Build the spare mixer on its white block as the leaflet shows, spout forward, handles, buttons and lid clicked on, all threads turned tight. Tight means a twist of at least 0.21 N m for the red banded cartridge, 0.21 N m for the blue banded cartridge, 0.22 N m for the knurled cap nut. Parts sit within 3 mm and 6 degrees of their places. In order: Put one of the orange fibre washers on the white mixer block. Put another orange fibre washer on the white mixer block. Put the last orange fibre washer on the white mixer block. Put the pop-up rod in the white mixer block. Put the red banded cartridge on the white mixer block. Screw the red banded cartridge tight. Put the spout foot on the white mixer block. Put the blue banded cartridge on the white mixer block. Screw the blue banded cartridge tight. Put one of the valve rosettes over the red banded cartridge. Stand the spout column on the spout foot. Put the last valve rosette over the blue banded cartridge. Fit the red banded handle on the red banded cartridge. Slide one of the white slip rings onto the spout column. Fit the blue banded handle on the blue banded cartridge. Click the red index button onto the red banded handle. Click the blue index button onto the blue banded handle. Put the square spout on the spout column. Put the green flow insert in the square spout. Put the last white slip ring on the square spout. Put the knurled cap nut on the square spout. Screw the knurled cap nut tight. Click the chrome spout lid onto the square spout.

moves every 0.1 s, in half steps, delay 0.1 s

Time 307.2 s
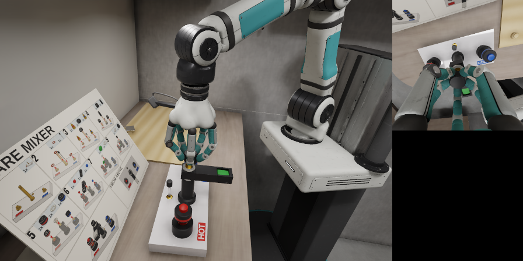C528 R500579365500600500595500531029t500478647i520493646m513518647r486518647l479493647e581484418

R500514504
R503514504
R503514504
R501512503
hold
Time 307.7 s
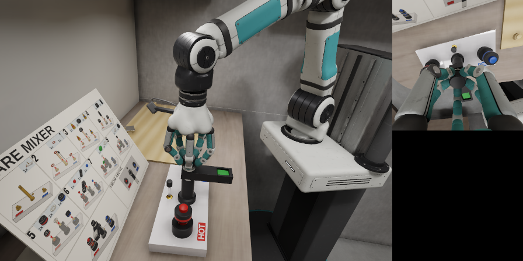C528 R499583366500600500595500531029t500478647i520493646m513518646r486518647l479493647e579484417

hold
R501498503500534500500t500512494i486504492m489488491r511486491l518503490
R501498503500570500500t499518490i477507486m483481485r516479485l526506484
R500498504500590500500t499521487i473508482m481477481r518475480l530507480
R500498504500600500500m480477481r518474480l530507480
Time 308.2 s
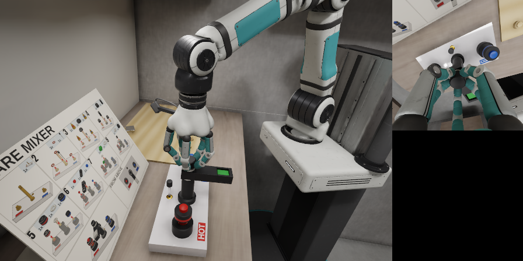C528 R499584366500600500600500506028t500479647i520494646m513518646r487519647l479494647e579484417

R501498503500606500500
R501498503500608500500i474508483l531506480
R501498503500608500500
R501498503500606500500
R501498503500606500500
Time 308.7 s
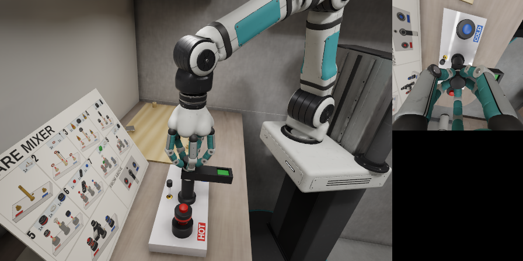C528 R500584366500600500561500421028t500480646i519494646m513518646r487519647l479494646e579484417

R501498503500606500500
R499498502500606500500
R499498502500606500500
R499498502500608500500
R499498502500608500500
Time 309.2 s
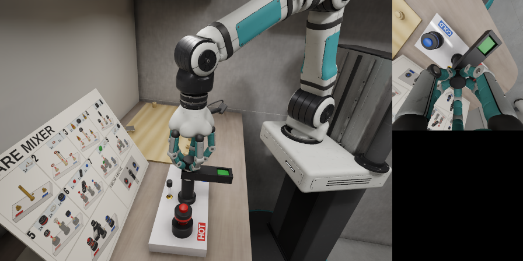C528 R500584366500600500467500405028t500480646i520494646m513518646r487519647l480494646e580484417

R499498502500606500500
R499498502500606500500
R500498504500606500500
R500498504499606502500
R500498504499608502500t499521488i474509482m479478480
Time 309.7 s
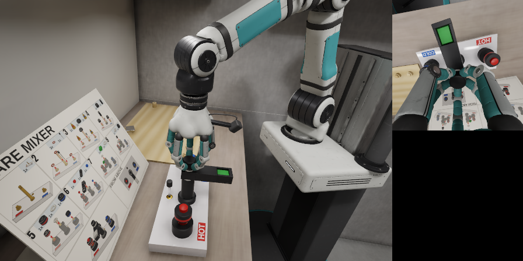C528 R500584366500600500403500476027t500479646i520493646m513517646r487518647l480494646e579484417

R498498504500608500500
R498498504500606500500
R500498504499606502500
R500498504499606502500
R500498504500608500500
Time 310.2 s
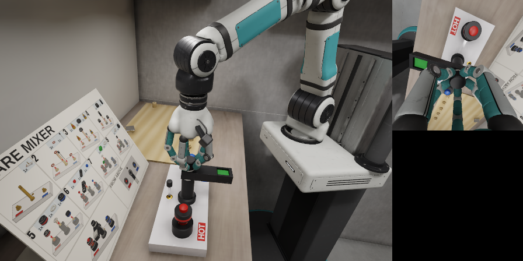C528 R500584365500600500427500569027t500479646i520494646m513517646r487518646l480494646e579484417

R500498504500608500500
R500498504500606500500
R500498504499606502500
R500498504499606502500
R501498503500596500500
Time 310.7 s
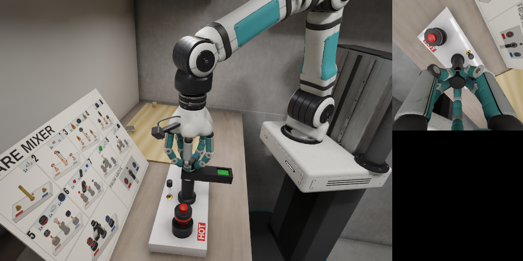C528 R500584365500600500518500598027t500479646i519494646m513518646r486518647l479493647e579484417

R501498503502582501500
R501498503502550501500
hold
hold
hold
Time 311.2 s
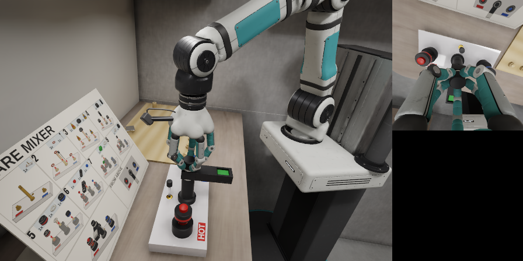C528 R499584366500600500570500571027t500479646i519494646m512518646r486518647l479494647e579484417

R501498503500498500500t500511495i486504493m489488492r510487492l516504492
R501498503500496500500t500499500i499500500m500499500r500499500l501500500
R501498503500494500500i501500500m501500500r500501500l499500500
R501498503500492500500m500500499
R501498503500492500500t500500499i500500499m500500499r500500499l500500499
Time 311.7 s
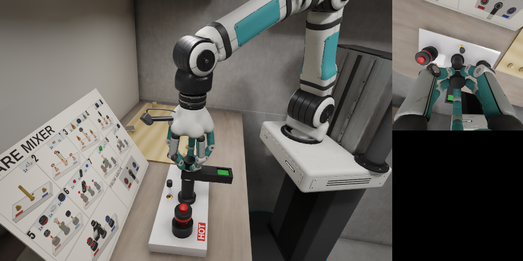C528 R499584366500600500567500574032t500477647i521494647m514519647r485520647l477493647e579484417

R501498503500486500500t500499499i501499499m500500499r500500499l500500499
R501498503500460500500t500495499i504498499m503504499r498503499l496499499
R501498503499432502500t500492500i507497500m505506500r498506499l493498499
R502498501499412502500t500494501i506498501m504505501
R504498502500400500500m502502501r499502500l497499500
